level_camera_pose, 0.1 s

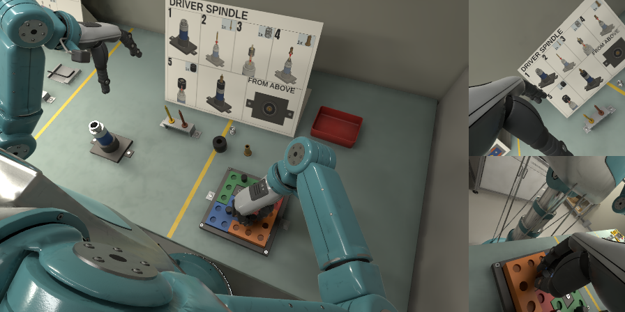R -8 654 218, -2 100 -5, -99 -3 -15, 7, tips 14 34 124, 23 56 125, 6 56 125. L -285 451 496, 0 100 0, -41 0 -91, 96, tips 15 12 123, 21 -106 124, 4 -106 125. Base. Camera 1565, -7 86 50, 100 8 0
R498664304498600495401497485007t500500500i500500500m500500500 L429613374500600500459500409096t500500500i500500500m500500500 B500500500

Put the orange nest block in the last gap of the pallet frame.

R498664305498600495401497485000t501514496i498491496m500494497
